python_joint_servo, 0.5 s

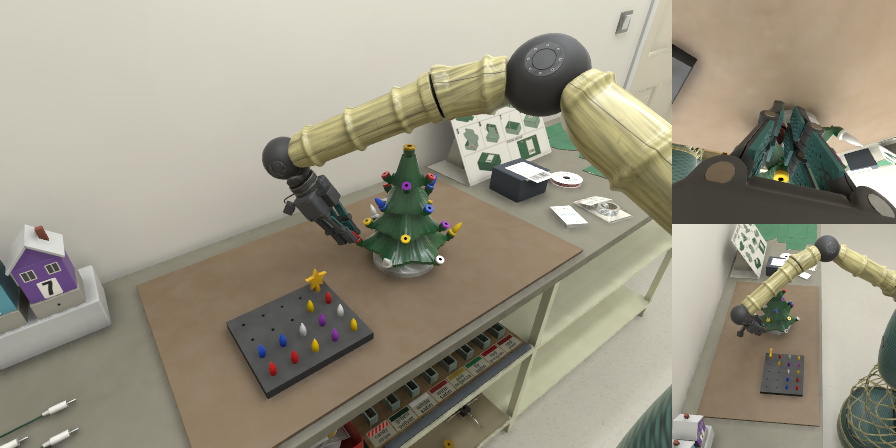R joints 121 -2 44 70 -49 -96 13, 802 24 944, -23 -47 -85, 61 -75 25, 12. Torso joints 522. Base. Camera 126 377 1466, 76 -37 -54, -47 -88 -5
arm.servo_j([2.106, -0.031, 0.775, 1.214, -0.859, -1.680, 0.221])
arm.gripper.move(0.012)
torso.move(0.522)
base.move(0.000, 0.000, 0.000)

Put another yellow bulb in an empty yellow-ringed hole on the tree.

arm.servo_j([2.107, -0.034, 0.775, 1.209, -0.857, -1.684, 0.219])
arm.gripper.move(0.025)
